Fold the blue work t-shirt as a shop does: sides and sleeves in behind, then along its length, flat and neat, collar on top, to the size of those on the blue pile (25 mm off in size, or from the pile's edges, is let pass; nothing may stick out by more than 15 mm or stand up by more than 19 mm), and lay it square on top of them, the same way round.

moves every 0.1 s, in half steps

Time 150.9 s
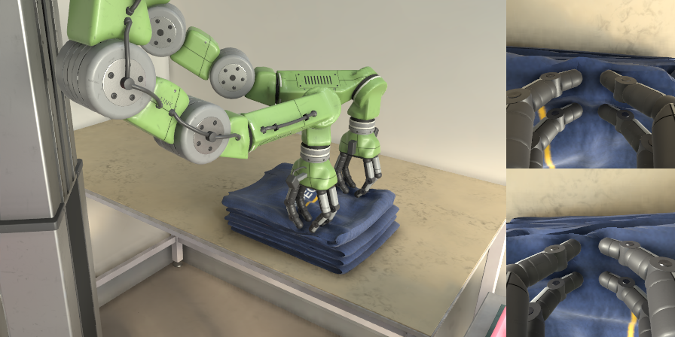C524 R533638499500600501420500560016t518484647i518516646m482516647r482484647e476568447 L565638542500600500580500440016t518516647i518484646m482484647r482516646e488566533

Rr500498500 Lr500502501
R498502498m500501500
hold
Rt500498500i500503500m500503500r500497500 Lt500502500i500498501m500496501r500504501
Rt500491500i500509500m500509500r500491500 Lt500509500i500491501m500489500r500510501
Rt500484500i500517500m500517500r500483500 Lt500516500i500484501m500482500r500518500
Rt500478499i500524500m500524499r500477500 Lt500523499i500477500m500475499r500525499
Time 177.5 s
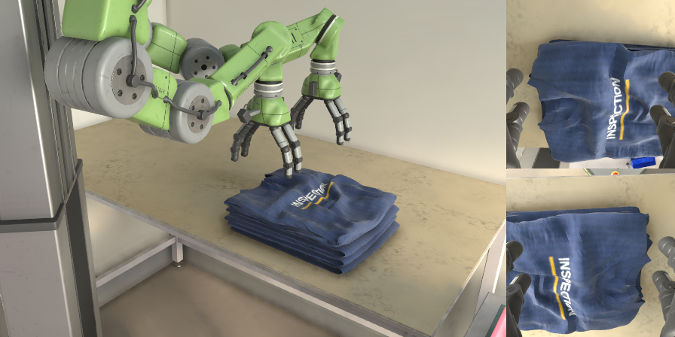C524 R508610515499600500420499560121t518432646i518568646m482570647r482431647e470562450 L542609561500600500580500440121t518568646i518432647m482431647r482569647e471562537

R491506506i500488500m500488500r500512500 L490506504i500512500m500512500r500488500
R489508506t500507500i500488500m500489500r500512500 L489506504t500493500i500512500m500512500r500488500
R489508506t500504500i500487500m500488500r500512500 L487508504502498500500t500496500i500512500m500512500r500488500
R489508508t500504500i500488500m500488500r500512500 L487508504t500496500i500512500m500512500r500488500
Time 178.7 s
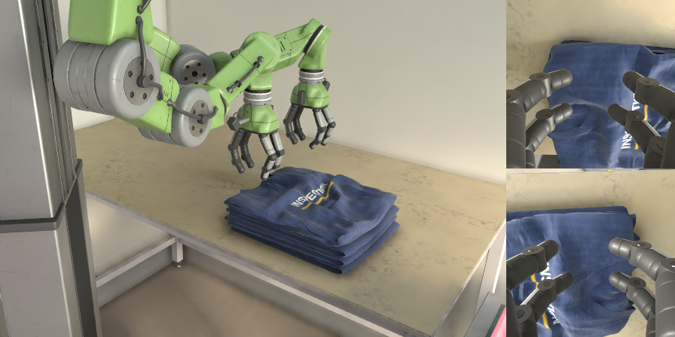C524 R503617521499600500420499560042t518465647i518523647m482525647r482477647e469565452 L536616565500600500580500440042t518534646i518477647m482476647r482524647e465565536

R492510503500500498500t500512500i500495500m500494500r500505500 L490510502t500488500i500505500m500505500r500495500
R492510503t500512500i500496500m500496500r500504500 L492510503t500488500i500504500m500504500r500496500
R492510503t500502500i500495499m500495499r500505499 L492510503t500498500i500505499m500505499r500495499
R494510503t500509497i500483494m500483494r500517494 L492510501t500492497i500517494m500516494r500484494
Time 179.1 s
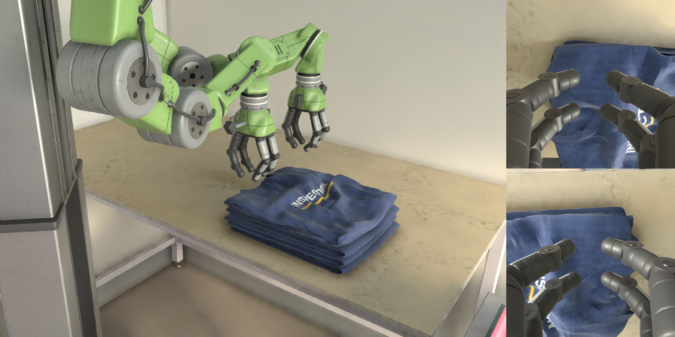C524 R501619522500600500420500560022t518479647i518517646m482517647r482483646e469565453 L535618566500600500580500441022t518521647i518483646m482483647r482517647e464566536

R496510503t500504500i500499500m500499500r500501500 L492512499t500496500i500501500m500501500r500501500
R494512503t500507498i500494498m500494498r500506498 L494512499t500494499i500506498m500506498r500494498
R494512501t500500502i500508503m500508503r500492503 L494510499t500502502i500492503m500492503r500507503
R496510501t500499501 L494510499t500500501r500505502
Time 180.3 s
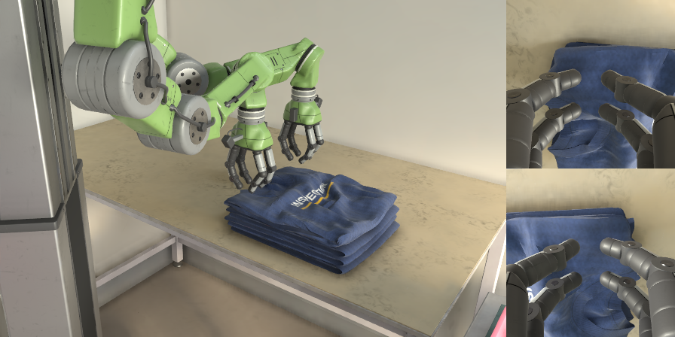C524 R500628524500600500420500560018t518483647i518517647m482517647r482483647e468568453 L532627567500600500580500440017t518517647i518483647m482483647r482516647e462569536

R498514498 L497512496
R500512498 L498512498
R500512498 L498514498
R498512498 L497514496
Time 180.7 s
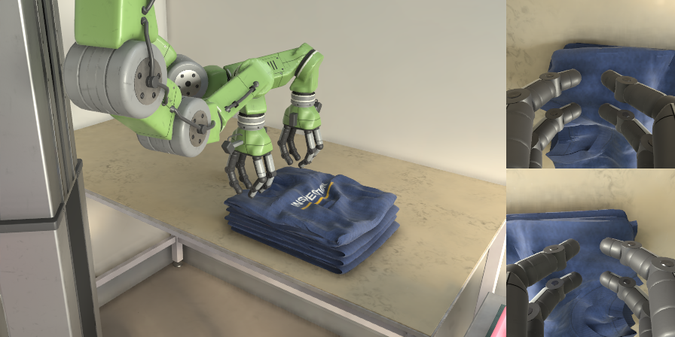C524 R500631524500600500420500560018t518483647i518517647m482517647r482483647e468569453 L532630567500600500580500440017t518517647i518483647m482483647r482516647e461570536

R498510498 L497510496
R498508498 L498506498
R498506498 L498504498
hold
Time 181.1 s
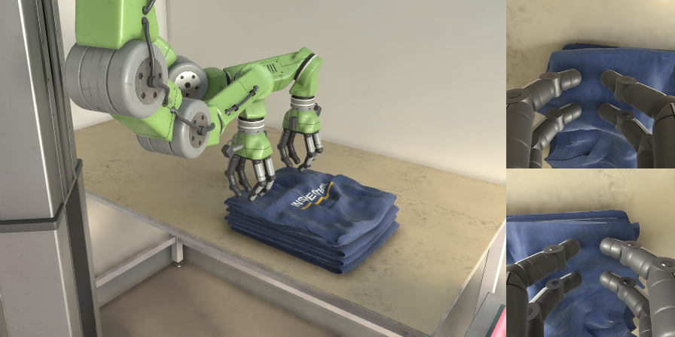C524 R500633524500600500420500560018t518483647i518517647m482517647r482483647e468570453 L532632567500600500580500440017t518517647i518483647m482483647r482516647e461571535

hold
hold
R500500498 L498500498
R500504498 L498502498
R500506498 L500506498
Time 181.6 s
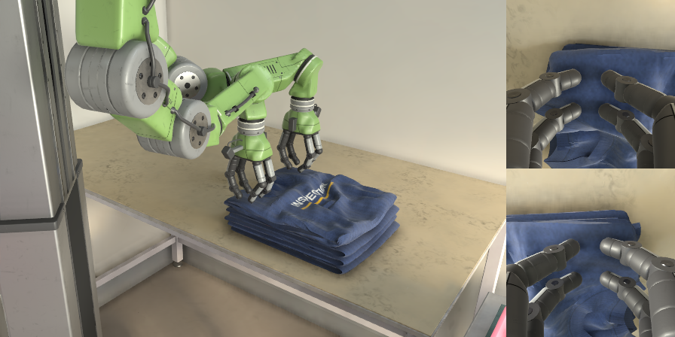C524 R500634524500600500420500560018t518483647i518517647m482517647r482483647e468570454 L532633567500600500580500440017t518517647i518483647m482483647r482516647e461571535

R500506498 L500508498
R500508498 L500508498
R498512498 L500508498500500500500
R498512498 L498510498
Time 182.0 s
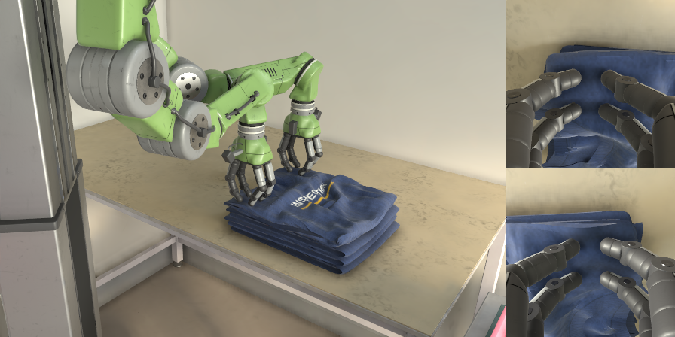C524 R500636524500600500420500560018t518483646i518517647m482517647r482483647e469571454 L532635567500600500580500440017t518517647i518483647m482483647r482516647e461572536

R500510498 L498512498
R500510498 L498510498
R500510498 L498508498
R499508496 L498508498r500501500
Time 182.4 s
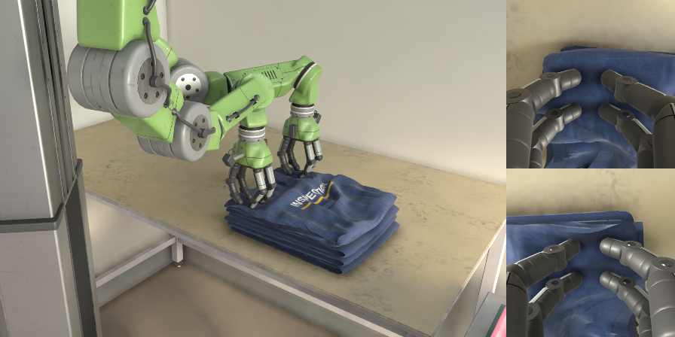C524 R501638524500600500420500560017t518483646i518516646m482517647r482483647e469571454 L532637567500600500580500440017t518517647i518483647m482483647r482516647e461572536

R497506496
L500502498
hold
Rt501500501
Ri500502501
L498500500
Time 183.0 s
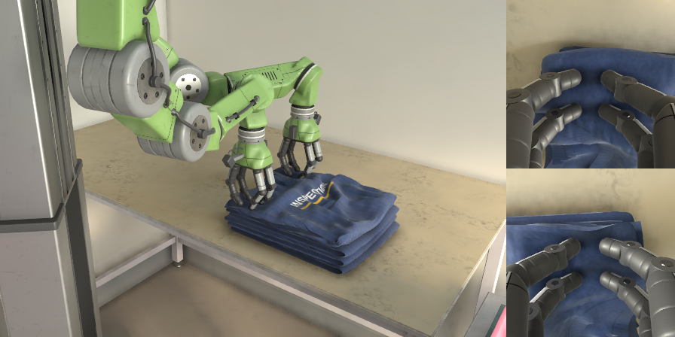C524 R501638524500600500420500560016t519484647i518516646m482517647r482483647e469571454 L532638567500600500580500441017t518517647i518483647m482484647r482516646e462572536

R496502499t500499500 L494500501m500499500
R494502501 L492500501t500501500r500502500
R492502501i500503501r500499500 L492500501
R492502501 L490500502m500498501
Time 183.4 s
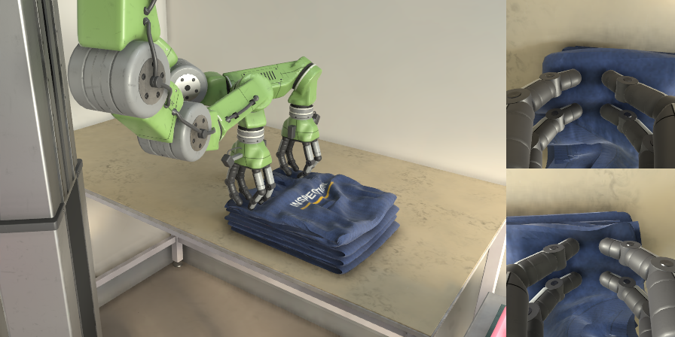C524 R500638524500600500420500560017t519482647i518516646m482516647r482483647e469571454 L531638567500600500580500440018t518518647i518483647m482484646r482518646e461572536

R492502503m500501500 L490500502
R490502504 L490500502t500499500m500497501r500499501
R490502502 L490500502
R492502501t500501499i500504501r500501500 L490500504
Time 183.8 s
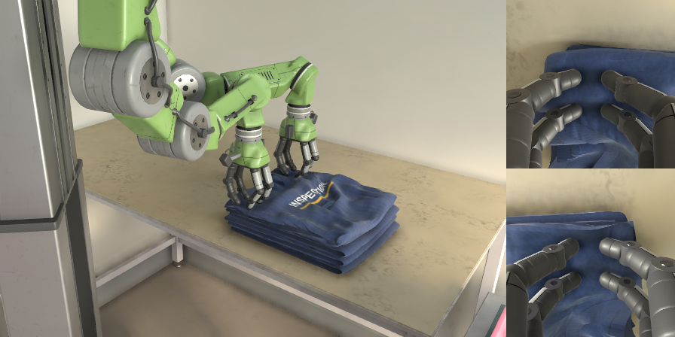C524 R499638525500600500420500560018t519482647i518516646m482516646r482482647e468571454 L530638567500600500580500441018t518517647i518483647m482484646r482519647e460573535

R492502503 L490500504m500497501r500498500
R490502504 L490500502r500498499
R490502504 L490500502r500498499
R490502504t500501500m500502500r500502500 L490500502r500498499
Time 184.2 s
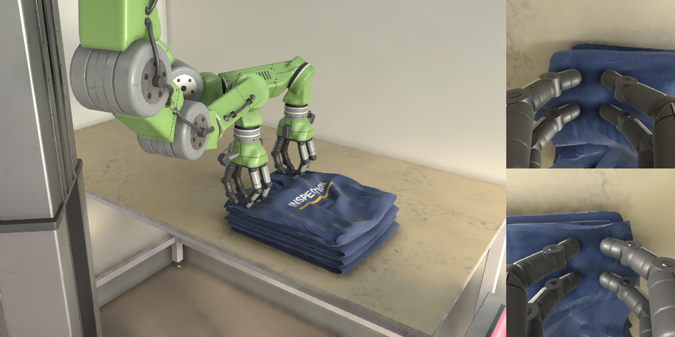C524 R498638526500600500420500560019t519482646i518517647m482516646r482482647e468571455 L528638568500600500580500441018t518517647i518483647m482482647r482517647e459573535

R490502502 L492500501
R490502502t499502500 L492500501m500501500r500498500
R490502502 L492500501
R492502503m500501501 L492500501
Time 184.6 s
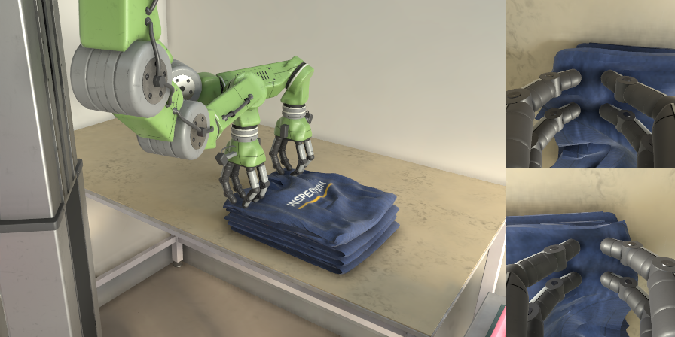C524 R497638527500600500420500560018t518483647i518517647m482518646r482483647e468571455 L527638569500600500580500441018t518517647i518483647m482482647r482517647e458573535

R494502501 L494500501
Rr500502499
hold
Rt501501500 Lr500498499
hold
Rm500500501r500501500
Rm500499500
hold
R496502499i500502501
Rm500501500r500500501 Lr500499500
Lr500501500
Lr500501500
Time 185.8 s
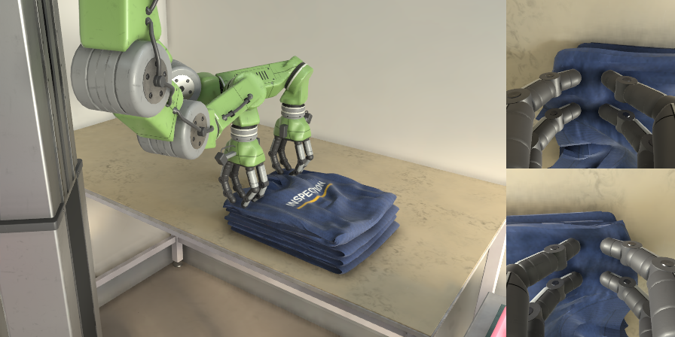C524 R496638527500600500420500560018t519483647i518517647m482517647r482484647e468571456 L527638569500600500580500441018t518517647i518483647m482483647r482517646e457573535

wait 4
Rt499500500r500500499
R496502499 L496500501r500500501
L492500501
R494502501r500499500 L492500501
L492500501
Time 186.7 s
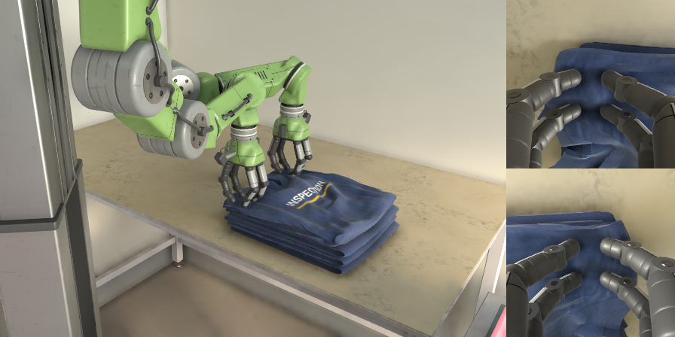C524 R496638527500600500420500560018t518483647i518517647m482517647r482483646e468571456 L526638569500600500580500441018t518517647i518483647m482483647r482518647e457573534

R494502501t500501499 L490500504
Rt501501499 L490500504r500498499
R494502499 L492502501r500497499
R494502499m500501500 L492502501500500502500
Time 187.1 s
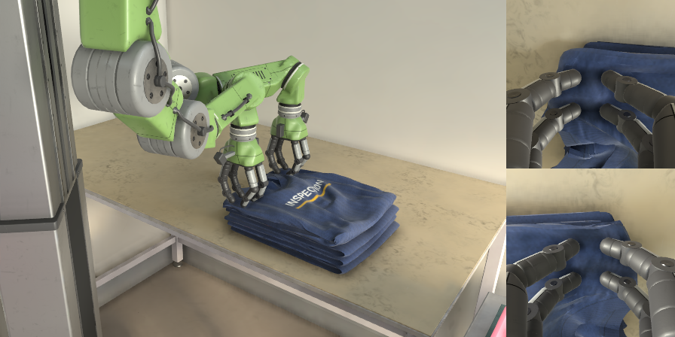C524 R496638528500600500420500560018t519483646i518517647m482517647r482482646e468571456 L525638570500600500580500440018t518517647i518483647m482483647r482518647e456573534

hold
Rt500501500r500501501
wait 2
Rr500501500
R496500499 L496498499
R496492499 L496490499
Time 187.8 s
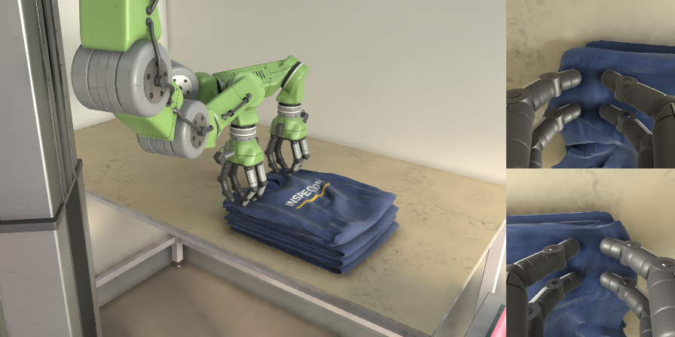C524 R496638528500600500420500560018t519483646i518517647m482517646r482483647e468571456 L524638570499600500580501441018t518517647i518483647m482483647r482517647e456573534

R496482499r500502499 L498480500
R496470499e500486498 L500468500r500498500
R498460498i500499499m500499500r500500499 L500458498500502498500r500499500
R499454496r500499500 L501452496r500501500
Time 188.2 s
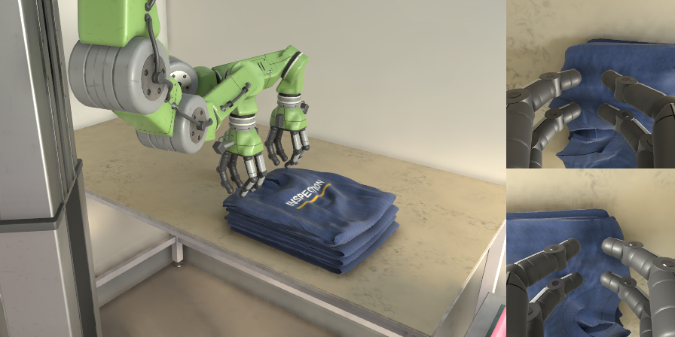C524 R495631528500600500420500560018t519484646i518518647m482517647r482484646e468569456 L524631570500600500580500440017t518517647i518483647m482483647r482515647e456571534

R499456494500502502500 L504454497
R500472498t500499500 L502472498
R500492498500500500500 L500490498
hold
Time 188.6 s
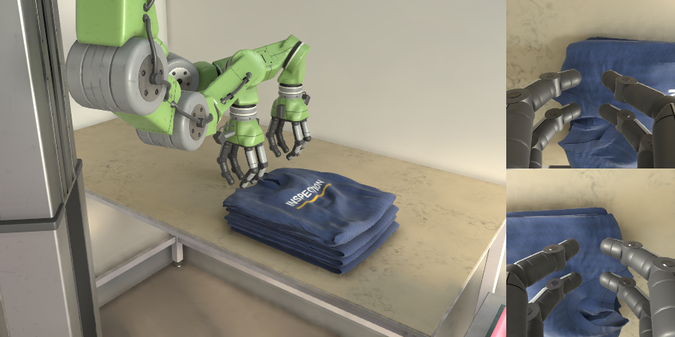C524 R495626527499600500420499560018t519483646i518517646m482517646r482483646e468567455 L525626570500600500580500440017t518517647i518483647m482483647r482517647e456569534

R498500498
R498494498t500496500i500504500m500505500r500496500 L500494498t500503500i500497500m500497500r500503500
R503478493t500491500i500510500m500510500r500490500 L507478493t500509500i500491500m500492500r500509500
R510462486t500486500i500514500m500515500r500485500 L514462487t500514500i500486500m500487500r500514500
